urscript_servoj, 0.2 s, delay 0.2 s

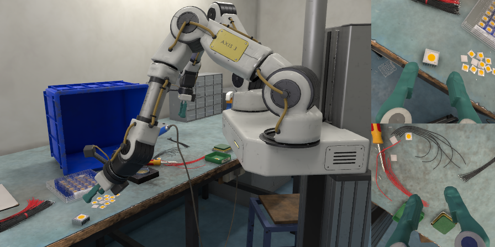R joints 65 32 3 105 13 40 -82, 282 -541 188, 17 3 -98, 17 -99 0, 30. L joints -33 53 -25 115 -33 -39 35, 531 65 101, 65 -31 -70, -43 -90 0, 39. Torso joints 686. Camera 313 835 465, -3 -97 -23, -100 4 -2
servoj([1.1391, 0.5644, 0.0474, 1.8314, 0.2230, 0.7040, -1.4382]) # right
rq_move(148) # right
servoj([-0.5751, 0.9306, -0.4421, 1.9998, -0.5674, -0.6780, 0.6182]) # left
rq_move(117) # left
set_torso([0.686])

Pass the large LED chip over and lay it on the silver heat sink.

halt
